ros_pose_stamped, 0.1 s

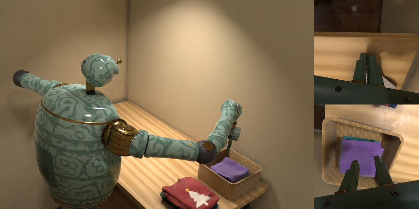R 589 -324 211, 2 4 -100, -41 91 3, 30. L 236 644 36, 15 -3 -99, 23 97 1, 5. Base. Camera -548 -1109 1041, 60 68 -42, 76 -64 6
right_pose: {position: {x: 0.5892, y: -0.3237, z: 0.2107}, orientation: {x: -0.211, y: 0.977, z: 0.016, w: 0.013}}
right_gripper: {position: 0.0301}
left_pose: {position: {x: 0.2364, y: 0.6445, z: 0.0361}, orientation: {x: 0.115, y: 0.990, z: -0.006, w: 0.077}}
left_gripper: {position: 0.0048}
base: {forward: 0.0000, left: 0.0000, turn_left: 0.000}

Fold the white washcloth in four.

right_pose: {position: {x: 0.5887, y: -0.3209, z: 0.2132}, orientation: {x: -0.219, y: 0.975, z: 0.025, w: 0.021}}
left_pose: {position: {x: 0.2403, y: 0.6434, z: 0.0477}, orientation: {x: 0.119, y: 0.990, z: -0.004, w: 0.071}}
left_gripper: {position: 0.0000}
